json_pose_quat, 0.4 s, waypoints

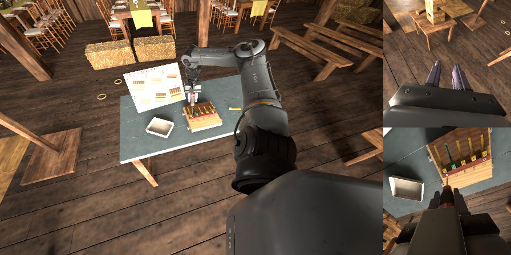R 286 -741 224, 1 1 -100, -97 -26 -1, 33. L 335 725 171, 76 -22 -61, -27 -96 0, 30. Head -80 53. Camera 173 -73 820, 11 -59 -80, -98 -18 0
{"right": {"position": [0.286, -0.741, 0.224], "rotation": [0.005, -0.794, 0.608, -0.002], "gripper": 0.033}, "left": {"position": [0.335, 0.725, 0.171], "rotation": [0.060, 0.890, -0.125, 0.435], "gripper": 0.030}, "head": [-1.394, 0.927]}

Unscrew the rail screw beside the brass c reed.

{"right": {"position": [0.287, -0.742, 0.220], "rotation": [0.004, -0.799, 0.601, -0.001], "gripper": 0.000}, "left": {"position": [0.336, 0.726, 0.171], "rotation": [0.060, 0.890, -0.123, 0.434]}}
